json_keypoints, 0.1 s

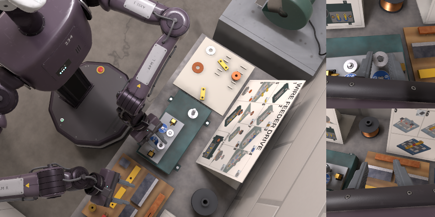R 542 -252 218, 69 21 -70, 30 -95 0, 47. L 529 -45 107, 71 -12 -70, -17 -99 0, 28. Base. Camera 633 -167 1401, -13 18 -97, 82 57 0
{"right": {"points": [460.1, -277.0, 301.7, 532.6, -219.8, 218.1, 552.4, -283.6, 218.3]}, "left": {"points": [444.5, -30.2, 190.8, 525.2, -68.6, 107.1, 533.3, -20.9, 107.1]}, "base": [0.0, 0.0, 0.000]}

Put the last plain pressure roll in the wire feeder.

{"right": {"points": [460.2, -276.6, 301.6, 532.7, -219.5, 217.9, 552.5, -283.2, 218.2]}, "left": {"points": [444.7, -30.4, 184.9, 526.5, -63.3, 101.4, 532.6, -27.1, 101.2]}, "base": [0.0, 0.1, 0.000]}
